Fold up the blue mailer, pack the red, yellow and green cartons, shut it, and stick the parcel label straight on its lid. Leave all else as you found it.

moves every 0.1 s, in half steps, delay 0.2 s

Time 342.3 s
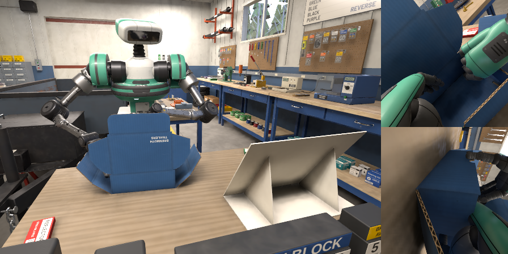C516 R431601426523554419597492522000t520538606i520551608m507545562r489543556l478542551e331555507 L455591448499599483505517598096t516509623i521394624m504394625r488393622l472397603e525561532

hold
hold
hold
Lt499499500
hold
hold
hold
hold
hold
Ri503488491
hold
Lt500499500
hold
hold
hold
Rt499512493
Lt500499500
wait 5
R500514500504498499500
R500514500515498501500
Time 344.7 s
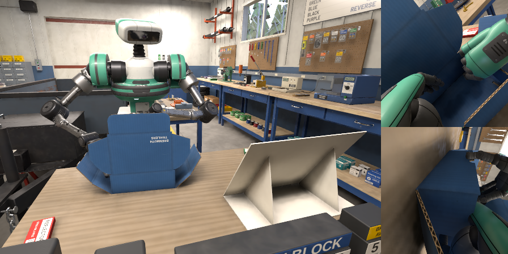C516 R431601426523554419597492522000t519538607i519551609m507545562r489543556l478542551e331555507 L455591448499599483505517598096t516508623i521394624m504394625r488393622l472397603e525561532

R498512500515500503500 L500498492
R498510500511500502500 L501496484498504500500t500499500e504492491
R500510500506500501500 L502496479
L503498483t501498501
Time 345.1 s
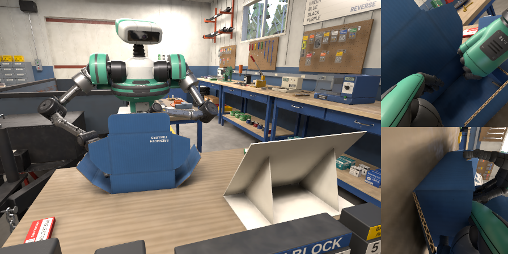C516 R431602427522561424597491522000t517538607i519551608m507546562r489543556l478542551e331552503 L455591448499599483505517598096t515510623i521394624m504394625r488393622l472397603e525561532

L500500488
L500500490
hold
hold
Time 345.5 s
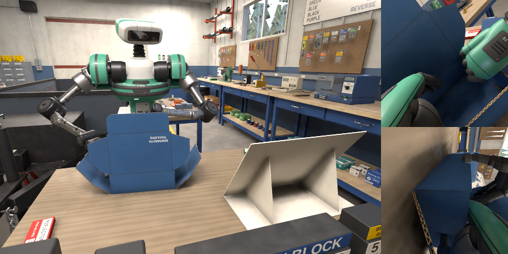C516 R431602427522563425597491521000t517538607i519551608m507546561r489543556l478542551e331552502 L455591445498598482507518598096t515513622i521394624m504394625r488393622l472397603e525560530

hold
hold
hold
Lt502496501
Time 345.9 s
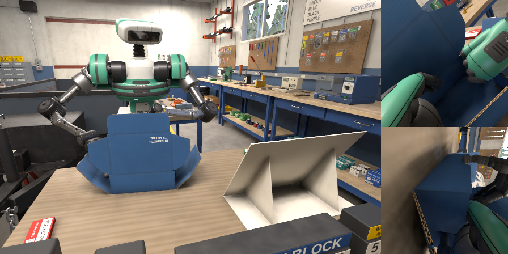C516 R431602427522562425597491521000t517538607i519551608m507546561r489543556l478542551e331552502 L455590445498598482507518598096t515512622i521394624m504394625r488393622l472397603e525560530

hold
hold
hold
hold
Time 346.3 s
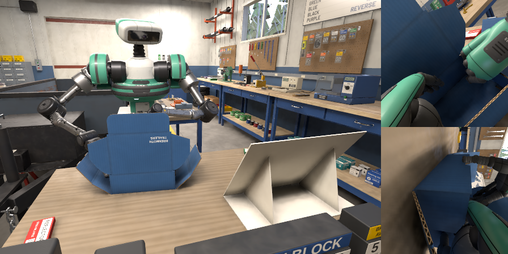C516 R431602427522562425597491521000t517538607i519551608m507546561r489543556l478542551e331552502 L455590445498598482507518598096t515511623i521394624m504394625r488393622l472397603e525560530

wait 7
L500500492
L500500490
R498510502494498499500 L500500490
R498510502485498499500 L500502492
R499510504484500499500
R499510504485500499500
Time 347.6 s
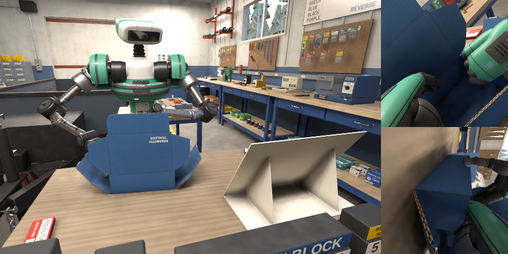C516 R431602426523560423597491522000t517538607i519551608m507546561r489543556l478542551e331553504 L455590444498598482507518598096t515512623i521394624m504394625r488393622l472397603e525559529

R499512504487500499500 L499500496
R501512504
R499514504492498500500
R499514504
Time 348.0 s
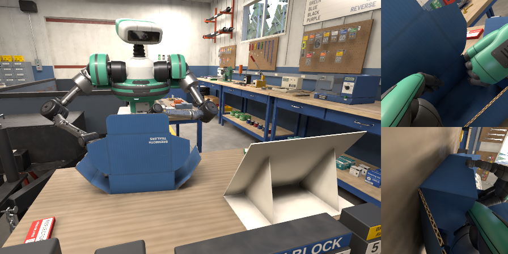C516 R431602426522554419597492522000t518537607i519551608m507545562r489543556l478542551e331555506 L455591443498598482507518598096t515511623i521394624m504394625r488393622l472397603e525559529

hold
hold
hold
hold
Lt500497500
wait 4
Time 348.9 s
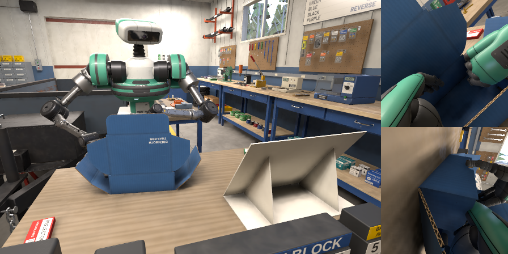C516 R431602426522554419597492522000t518537607i519551608m507545562r489543556l478542551e331555506 L455591443498598482507518598096t516511622i521394624m504394625r488393622l472397603e525559529

hold
hold
hold
hold
Lt500497501
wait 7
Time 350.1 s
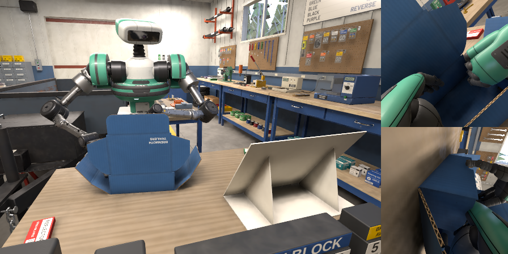C516 R431602426522554419597492522000t518537607i519551608m507545562r489543556l478542551e331555506 L455591443498598482507518598096t515511622i521394624m504394625r488393622l472397603e525560529

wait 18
L502494498t500495502i500502501m500501500r500501500l500501501
L505464503t500492502i500511501m500506500r500506500l500505503
L510432508500502502500t500493502i500516501m500512500r500512500l500509505
L518426508500508502500i500513500m500512500r500512500l500508504
L528440508500516500500i500510500m500512500r500512500l500510504
L539462508500524500500i500512500m500512500r500512500l500511502
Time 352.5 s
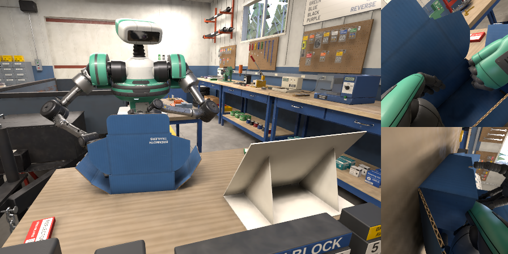C516 R431602426522554419597492522000t518537607i519551608m507545562r489543556l478542551e331555506 L456581444497598482508518598085t515505624i521408625m504402625r488402622l472404607e528557528

L548478506500532500500i500505500m500512500r500512500l500511501e561456530
L554488505500538500500i500505500m500506500r500506500l500504500
L556492505500538500500i500503500m500505500r500505500l500502500
L556492503498538502500t500496501i500502500m500501500r500503500
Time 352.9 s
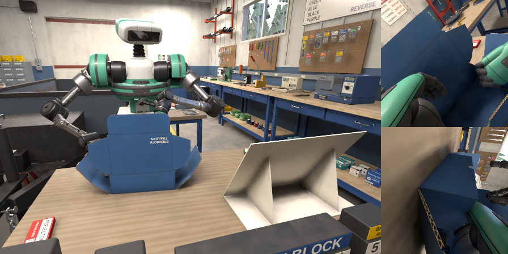C516 R431602426523554419597492522000t518537607i519551608m507545562r489543556l478542551e331555506 L465574446494598483527518595072t515505624i521418625m504417625r488417622l472418609e539548534

L554492503498538502500t500482501i500507499m500504499
L554492505498538502500t500496500i500501500m500502500
L556492505500540500500t500495499
L556492503500540500500t500495499
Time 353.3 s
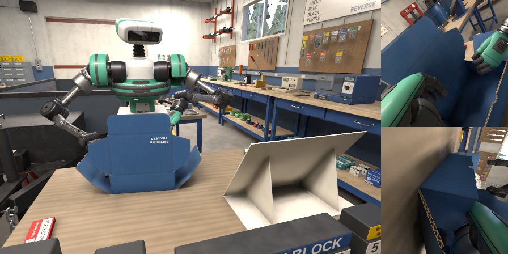C516 R431602426523554419597492522000t518537607i519551608m507545562r489543556l478542551e331555506 L475573447489598484549520585063t515499625i521422625m504420625r488420622l472418610e547541540

L554494503500538502500t500491499
L554494503498538502500t500497500i500502500m500501500
L554492505498540500500t501483498i500509499m500505499
L558492506498536500500t500497500i500499500m500501500
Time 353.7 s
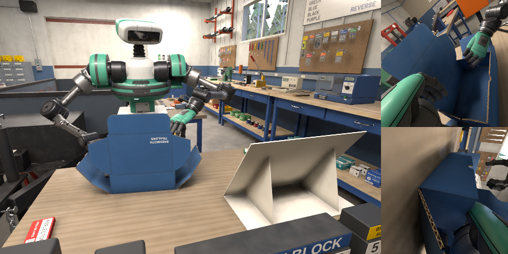C516 R431602426523554419597492522000t518537607i519551608m507545562r489543556l478542551e331555506 L488571448484598487573521565052t515489624i521422625m504421625r488421622l472419610e551535544

L563494507498528502500t500491499i500501500m500501500
L576500511499512504500t499504501i500495501m500497501
L587504515497500505500
L587512515494490509500
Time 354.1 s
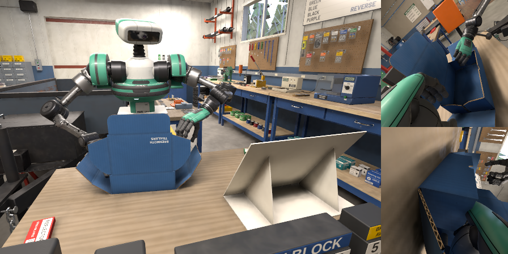C516 R431602426523554419597492522000t518537607i519551608m507545562r489543556l478542551e331555506 L501570450480597489586523546042t516481624i521424625m504424625r488421622l472419610e552534546

L576522513491486514500t500502500
L553536509488488521500
L532546506483492526500
L517556503481496528500e487536515
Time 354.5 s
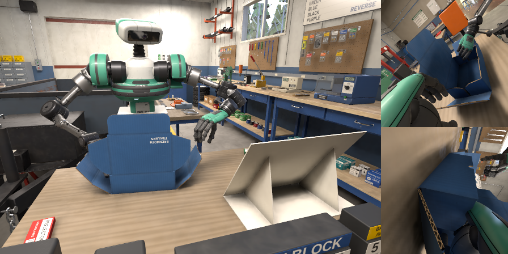C516 R431602426523554419597492522000t518537607i519551608m507545562r489543556l478542551e331555506 L516572452474595484581531550047t515484625i521422626m504422626r488421622l472419610e554533553

L508562500481500528500e478546503
L498566498485504526500
L487566497486508521500
L485552495491508514500
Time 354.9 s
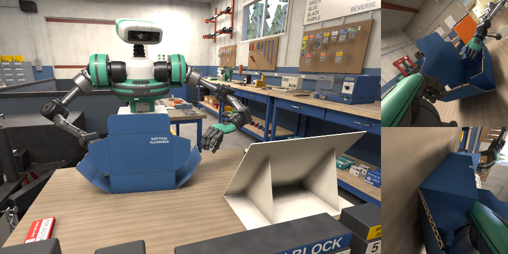C516 R431602426523554419597492522000t518537607i519551608m507545562r489543556l478542551e331555506 L521584453454583470569556546048t515485625i521422626m504422626r488421622l472419610e549543556

L489534496493506508500
L495516497
L498506498
hold
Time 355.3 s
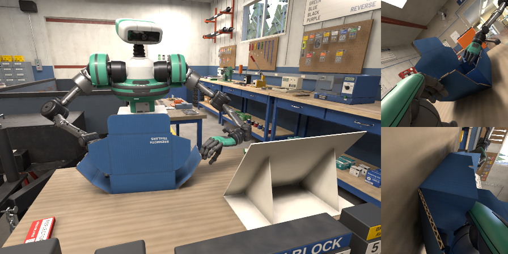C516 R431602426523554419597492522000t518537607i519551608m507545562r489543556l478542551e331555506 L518594452444576467565565539048t515485625i521422626m504422626r488421622l472419610e544550552

hold
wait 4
L500500498500500502500
hold
hold
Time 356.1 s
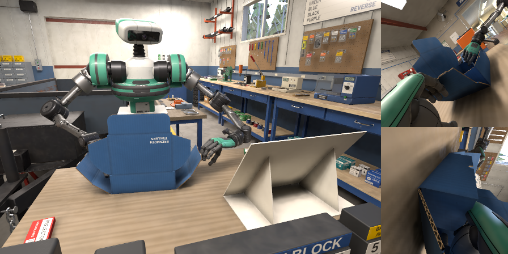C516 R431602426523554419597492522000t518537607i519551608m507545562r489543556l478542551e331555506 L518594452444576467566565539048t515485625i521422626m504422626r488421622l472419610e544550552

hold
L475494499499508504500
L455486499496514511500
L446478495498518509500
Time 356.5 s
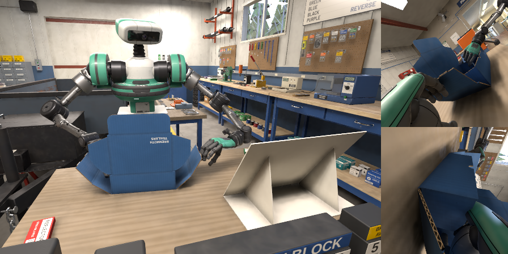C516 R431602426523554419597492522000t518537607i519551608m507545562r489543556l478542551e331555506 L517594452443576467565565539048t515485625i521422626m504422626r488421622l472419610e544550551

L449474492499518504500
L449472488498520502500e496496470
L450476488500520502500
L450480486500518502500
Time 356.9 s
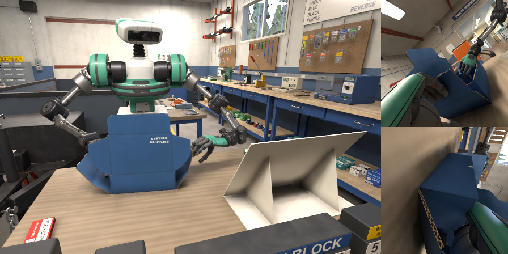C516 R431602426523554419597492522000t518537607i519551608m507545562r489543556l478542551e331555506 L506589451436572474566570529048t515485625i521422626m504422626r488421622l472419610e542552547

L450488486500516502500
L450492486500516502500
L450496486500516500500
L450502488500514498500i500498500
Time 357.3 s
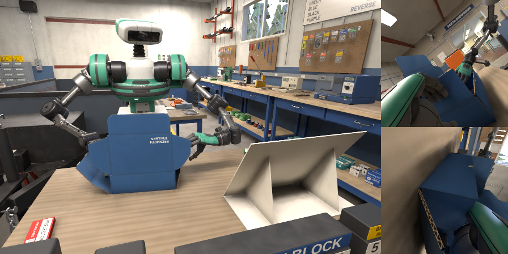C516 R431602426523554419597492522000t518537607i519551608m507545562r489543556l478542551e331555506 L495585449432571482568570520048t515485625i521423626m504422626r488421622l472419610e539552540

Rt501513492i502489492 L453508489501510494500i500498499
L460514492503506487500
L466520493504502479500
L474524495506502468500e511484492
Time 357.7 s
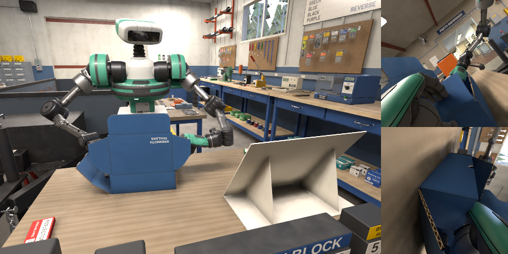C516 R431602426523554419597492522000t518537607i520551608m507545562r489543556l478542551e331555506 L486586447433573489572568514047t515485625i521423625m504422625r488421622l472419610e535553534

L481526496507500464500e514476491
L489524496507500464500i500501501
L493522497505500466500m500498501
L496518499505500473500i500501500m500499500
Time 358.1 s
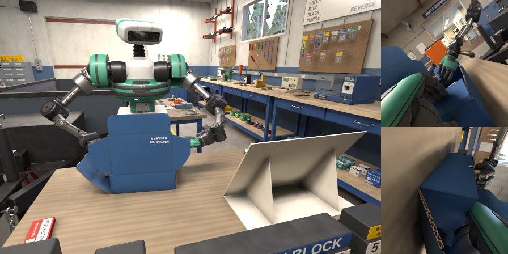C516 R431602426523553419597492522000t518537607i520551608m507545562r489543556l478542551e331555506 L481592446453588493587547515049t515485625i521421625m504422625r488421622l472419610e537549531

L496514499504500479500
L492514489499498478500
L488516482494498473500t500497500r500503500l500501500
L490518482494498471500t500495499i500502500m500501500r500506500l500506500
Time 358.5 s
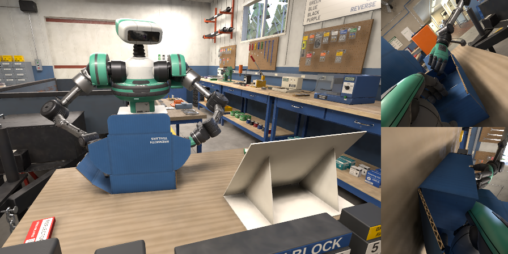C516 R431602426522553419597492522000t518537607i520551608m507545562r489543556l478542551e331555506 L481595446468595495593533516049t515485625i521422625m504420625r488421622l472419610e538547530

L495518485496498470500t500492499i500504500m500502500
L499520486497498468500i500505500m500502500
L499520484499500467500i500505500m500502500
L499522486500500469500t500495500m500502500r500501500l500502500
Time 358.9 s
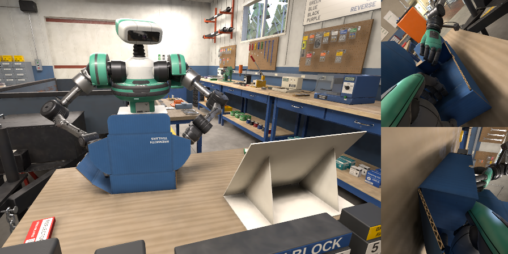C516 R431602426522553419597492522000t518537607i520551608m507545562r489543556l478542551e331555506 L480599442492599491598509517043t516480624i521423625m504422625r488426622l472424610e537544525

L499520486500500471500t500493499i500504499m500503499r500501500
L500516492499500478500t500492499i500505500m500503500r500502500l500503500
L504512497501500487500t500491498i500505499m500503499
L506508501502500498500t500490499i499505500m500503500r500502500l500502500
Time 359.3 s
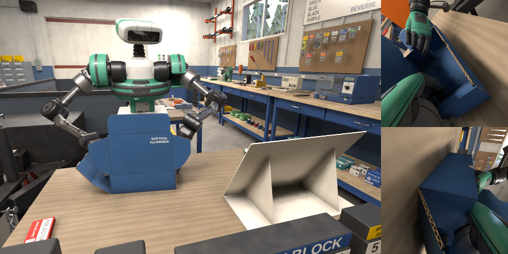C516 R431602426523554419597492522000t518537607i520551608m507545562r489543556l478542551e331555506 L481603440511599491598491517037t516478624i521427625m504424625r488427622l472426610e535543521

L508506500499500506500t500490498i499506499m500504499l500502500
L509502502497500517500t500490498i500506499r500502499l500502500
L511498502495500526500t500490498i500507499m500504500r500502499l500503500
L513498501494500530500t501490498i500508499m500503500
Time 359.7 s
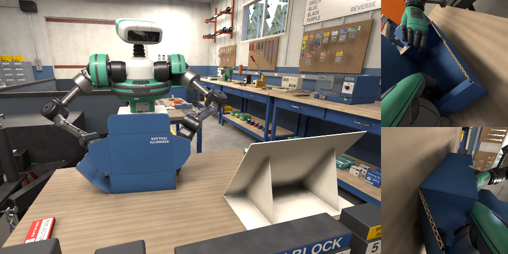C516 R431602426523553419597492522000t518537607i520551608m507545562r489543556l478542551e331555506 L483604440509599490598493517026t515471623i521431625m504429624r488430621l472429610e535543522

L513496501494500532500t501490498i500508499m500504500l500503500
L510496500495500534500t501489497i500509498m500504500l500503500e506512521
L510498500494500532500t501489497i500509498m500504500r500501500l500504500
L508498500495500526500t501488496i499509497m500504499
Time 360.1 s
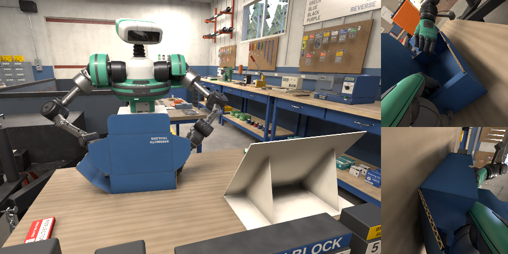C516 R431602426523553419597492522000t518537607i520551608m507545562r489543556l478542551e331555506 L484603441489599487598513517016t515465622i521436625m504433624r488431621l472432610e536546526

L504498501497500517500t501489496i499509497m500504499l501504499
L502500500498500509500t501489496m500504499r500501500
Lt501487496i500507498
L502498498500498502500t501486495i500508498m500502500r500501500
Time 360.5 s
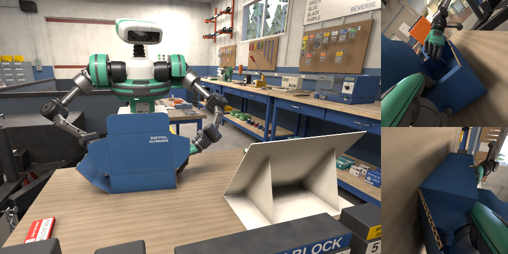C516 R431602426523553419597492522000t518537607i520551608m507545562r489543556l478542551e331555506 L485603441473595484594529516007t516461621i521441623m504438623r488432621l472434609e537548529

Lt501485494i500509497m500503499r500502500
Lt501483493i499511496m500504499
Lt502482493m500504499r500502500
Lt501486495i500508497m500503499l500502500
Lt500495498i500503499m500501499r500499500l500501500
Lt500501500i500499500m500499500l500499500
Rt502513492 Lt500501500i500499500m500498500r500497500l500499500
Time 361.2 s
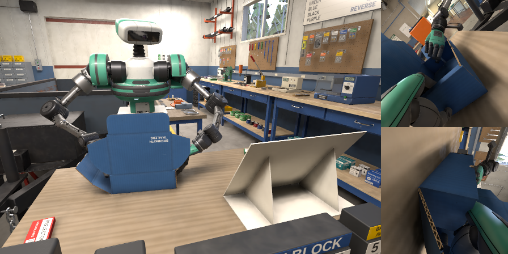C516 R431602426523553419597492522000t518537607i520551608m507545562r489543556l478542551e331555506 L485603441473595485594529516006t516461622i521441624m504439624r488435621l473434609e536549529

Lt500502500i500498500m500498500r500497500l500498500
Lt500502500i500498500m500498500r500497500l500498500
Lt500506500i500496500m500495500r500495500l500496500
Lt499509501i500494500m500494500r500497501l499496500
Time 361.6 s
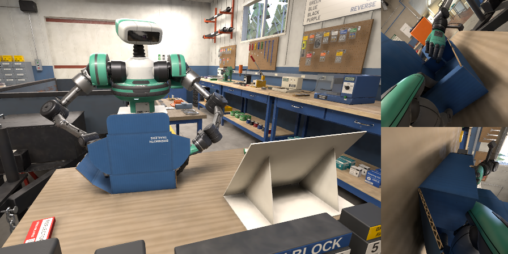C516 R431602426523553419597492522000t519537607i520551608m507545562r489543556l478542551e331555506 L485603441473595484594530516011t516464622i521438624m504437624r488431621l473431609e536549529

Lt499509502i500494501m500493501r500499501
Li500495500m500495501r500502500l499500500
Lt500504501m500497501r500502500l500501500
Li500499500m500501500
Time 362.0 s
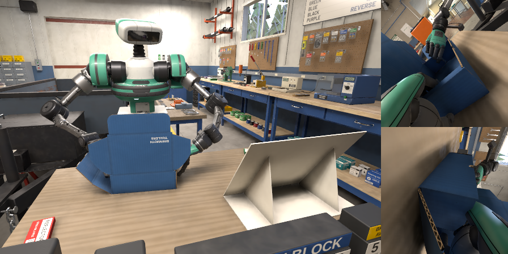C516 R431602426523553419597492522000t519537607i520551608m507545562r489543556l478542551e331555506 L485603441472595484594530517030t515473624i521429625m504428625r488428622l472427609e536549529

Li500501500m500503500r500503500
Li500502500
Lm500503500r499503500
Li500502500
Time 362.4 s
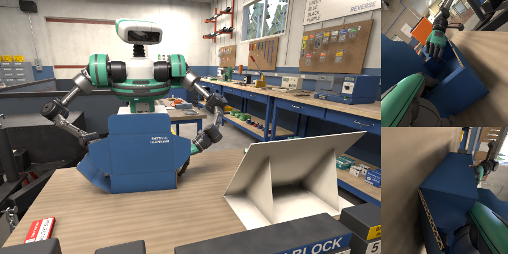C516 R431602426523553419597492522000t519537607i520551608m507545562r489543556l478542551e331555507 L485602441472595484594530516031t515475624i521429625m504429625r488429622l472428609e536549529

Lm500502500r500503499
Lm500502500
L498502498501500496500
L494502499505500483500
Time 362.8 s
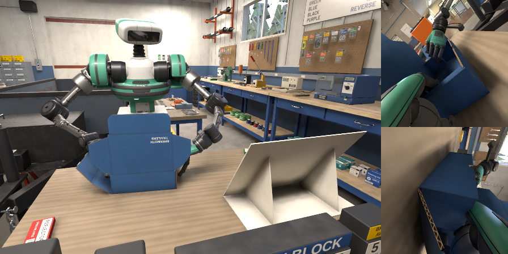C516 R431602426523553419597492522000t519537607i520551608m507545562r489543556l478542551e331555507 L485602441472595484594530516030t515475624i521431625m504430625r487430622l472428609e536549529

L489504498506500472500
L487504499509500465500
L485504499509500463500
L487504499507500466500
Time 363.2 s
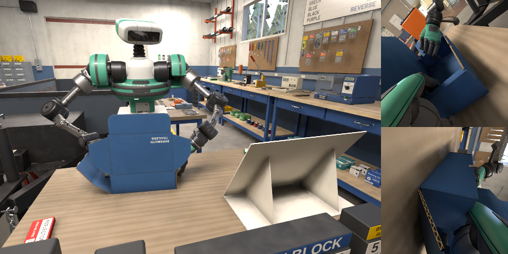C516 R431602426523553419597492522000t519537607i520551608m507545562r489543556l478542551e331555506 L484603441486598487597516517029t515475624i521431625m504431626r488431621l472428609e537547528

L489504498506500470500m500501499r500499500
L491504498505500476500
L494502499503500485500t500497500i500503500m500501500r500502501l500503500
L498500500501500496500t500496500i500504500m500499500r500504500l500505500
